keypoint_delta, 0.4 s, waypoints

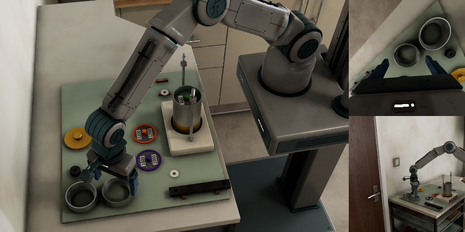R -148 987 613, 0 100 0, -90 0 43, 96. Base. Camera 1059, 0 76 65, 100 0 0

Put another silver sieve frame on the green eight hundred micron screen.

R500538500500501499500501499 B500500500
